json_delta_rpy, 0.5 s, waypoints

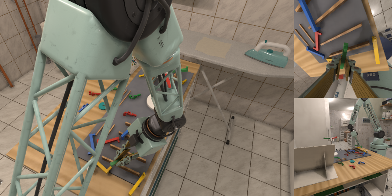R 444 -65 935, -15 50 -85, -73 -64 -24, 12. Base. Camera 70 -247 1726, 68 15 -72, 24 -97 3

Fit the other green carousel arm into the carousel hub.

{"arm": {"position": {"x": 78.9, "y": -5.1, "z": 38.2}, "rotation": {"roll": -10.9, "pitch": -12.6, "yaw": 36.4}, "grip": 0.00}, "base": {"forward": 0.1, "left": 0.0, "turn_left": 0.0}}
